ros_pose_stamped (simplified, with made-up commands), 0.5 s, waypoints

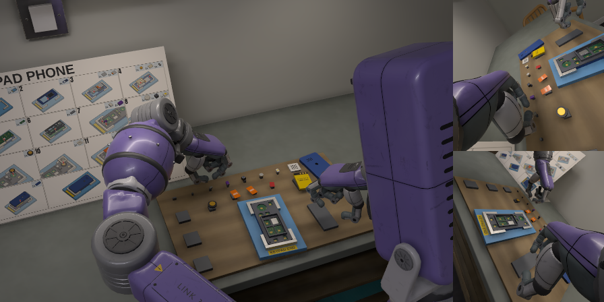R 431 -80 45, 0 1 -100, 88 48 1, 23, tips 17 20 107, 17 73 108, 6 43 74, -10 40 66. L 630 104 35, 0 0 -100, -12 99 0, 1, tips 18 -35 106, 19 -59 108, 6 -44 75, -10 -40 66. Base. Camera -103 397 761, 71 -32 -63, -41 -91 0
right_pose: {position: {x: 0.4308, y: -0.0804, z: 0.0455}, orientation: {x: -0.511, y: -0.860, z: -0.005, w: 0.001}}
right_gripper: {position: 0.0227}
right_thumb: {thumb_x: 0.0165, thumb_y: 0.0203, thumb_z: 0.1066}
right_index: {index_x: 0.0168, index_y: 0.0727, index_z: 0.1076}
right_middle: {middle_x: 0.0063, middle_y: 0.0433, middle_z: 0.0742}
right_ring: {ring_x: -0.0100, ring_y: 0.0404, ring_z: 0.0656}
left_pose: {position: {x: 0.6304, y: 0.1038, z: 0.0348}, orientation: {x: 0.058, y: -0.998, z: 0.002, w: 0.001}}
left_gripper: {position: 0.0011}
left_thumb: {thumb_x: 0.0175, thumb_y: -0.0352, thumb_z: 0.1061}
left_index: {index_x: 0.0187, index_y: -0.0590, index_z: 0.1077}
left_middle: {middle_x: 0.0065, middle_y: -0.0436, middle_z: 0.0746}
left_ring: {ring_x: -0.0099, ring_y: -0.0402, ring_z: 0.0662}
base: {forward: 0.0000, left: 0.0000, turn_left: 0.000}

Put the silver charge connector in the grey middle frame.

right_pose: {position: {x: 0.4222, y: -0.1050, z: 0.0446}, orientation: {x: -0.600, y: -0.800, z: 0.004, w: 0.001}}
right_gripper: {position: 0.0226}
right_thumb: {thumb_x: 0.0165, thumb_y: 0.0202, thumb_z: 0.1066}
right_index: {index_x: 0.0168, index_y: 0.0727, index_z: 0.1075}
right_middle: {middle_x: 0.0063, middle_y: 0.0434, middle_z: 0.0735}
right_ring: {ring_x: -0.0100, ring_y: 0.0411, ring_z: 0.0650}
left_pose: {position: {x: 0.6372, y: 0.1011, z: 0.0188}, orientation: {x: 0.047, y: -0.999, z: 0.001, w: 0.000}}
left_gripper: {position: 0.0009}
left_thumb: {thumb_x: 0.0175, thumb_y: -0.0349, thumb_z: 0.1062}
left_index: {index_x: 0.0186, index_y: -0.0592, index_z: 0.1078}
left_middle: {middle_x: 0.0065, middle_y: -0.0436, middle_z: 0.0747}
left_ring: {ring_x: -0.0099, ring_y: -0.0402, ring_z: 0.0657}
base: {forward: -0.0001, left: -0.0001, turn_left: 0.000}
